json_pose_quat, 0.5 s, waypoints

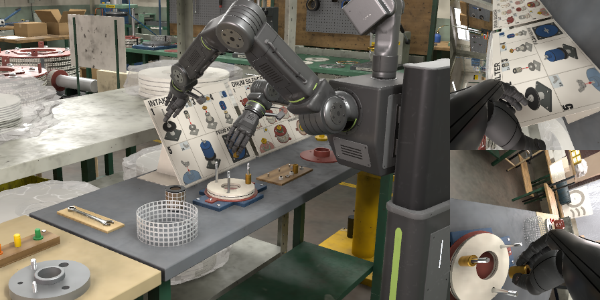R 384 226 140, 34 28 -90, -65 76 -1, 10, tips 13 28 104, 18 49 105, 3 51 105, -10 45 103, -24 47 92. L 548 356 231, 44 34 -83, -60 80 0, 56, tips 13 -5 104, 18 -74 106, 3 -74 105, -10 -74 102, -23 -76 91. Base. Camera -868 1276 614, 75 -60 -28, -62 -78 1
{"right": {"position": [0.384, 0.226, 0.140], "rotation": [0.210, -0.337, 0.915, 0.073], "gripper": 0.010, "thumb": [0.013, 0.028, 0.104], "index": [0.018, 0.049, 0.105], "middle": [0.003, 0.051, 0.105], "ring": [-0.010, 0.045, 0.103], "little": [-0.024, 0.047, 0.092]}, "left": {"position": [0.548, 0.356, 0.231], "rotation": [0.275, -0.305, 0.907, 0.093], "gripper": 0.056, "thumb": [0.013, -0.005, 0.104], "index": [0.018, -0.074, 0.106], "middle": [0.003, -0.074, 0.105], "ring": [-0.010, -0.074, 0.102], "little": [-0.023, -0.076, 0.091]}, "base": [0.000, 0.000, 0.000]}

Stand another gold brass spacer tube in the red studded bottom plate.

{"right": {"position": [0.339, 0.292, 0.130], "rotation": [0.210, -0.362, 0.904, 0.082], "gripper": 0.000, "thumb": [0.014, 0.039, 0.101], "index": [0.017, 0.042, 0.103], "middle": [0.004, 0.046, 0.103], "ring": [-0.010, 0.046, 0.102], "little": [-0.023, 0.047, 0.092]}, "left": {"position": [0.547, 0.355, 0.231], "thumb": [0.013, -0.006, 0.104], "index": [0.017, -0.075, 0.106], "ring": [-0.010, -0.073, 0.102]}}
